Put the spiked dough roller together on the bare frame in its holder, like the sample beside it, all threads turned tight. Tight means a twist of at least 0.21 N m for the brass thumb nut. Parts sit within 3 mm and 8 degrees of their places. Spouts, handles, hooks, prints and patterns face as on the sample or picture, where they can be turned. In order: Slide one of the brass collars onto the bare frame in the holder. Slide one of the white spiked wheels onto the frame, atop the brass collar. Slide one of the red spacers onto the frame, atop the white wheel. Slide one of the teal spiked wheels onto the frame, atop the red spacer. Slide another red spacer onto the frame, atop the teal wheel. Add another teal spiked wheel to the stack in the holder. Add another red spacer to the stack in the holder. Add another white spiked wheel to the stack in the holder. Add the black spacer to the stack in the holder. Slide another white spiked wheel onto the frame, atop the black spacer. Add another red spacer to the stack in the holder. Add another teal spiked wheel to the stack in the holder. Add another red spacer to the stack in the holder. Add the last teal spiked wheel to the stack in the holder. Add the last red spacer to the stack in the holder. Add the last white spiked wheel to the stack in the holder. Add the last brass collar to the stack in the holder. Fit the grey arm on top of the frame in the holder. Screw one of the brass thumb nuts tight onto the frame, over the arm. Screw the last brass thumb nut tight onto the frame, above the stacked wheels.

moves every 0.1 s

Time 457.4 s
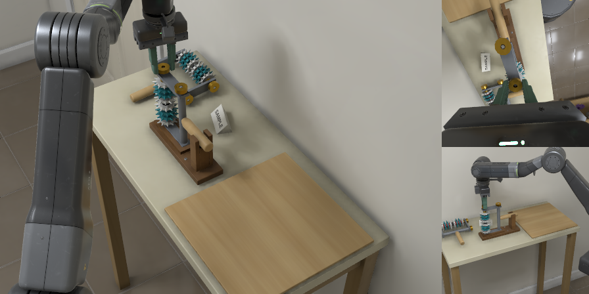C544 R468726551500600500404500472028e443647464

R500502499500554500500
R500502499500554500500
R500502498500555500500
R500502498500555500500
R500502498500555500500
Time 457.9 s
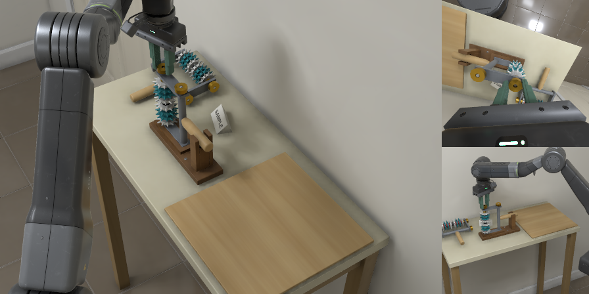C544 R468726552500600500426500567028e444647464

R500502499500555500500
R501502498500555500500
R501502498500555500500
R500502498500555500500
R500502498500555500500
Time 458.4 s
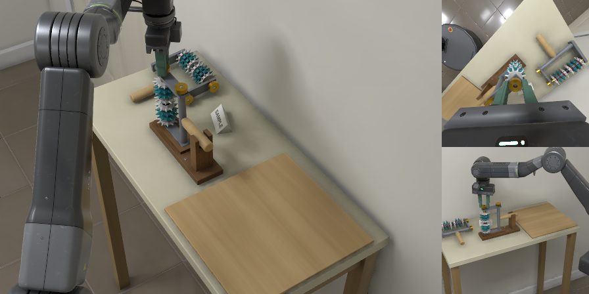C544 R468726552500600500518500598028e443647464

R500502498500555500500
R501502498500555500500
R501502498500555500500
R501502498500553500500
R500502498500544500500
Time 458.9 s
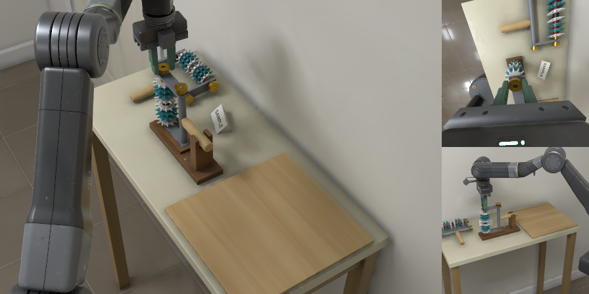C544 R468726552500600500592500539028e443647464

R500502498500532500500
R500502498500518500500
hold
hold
R500502498500500500510
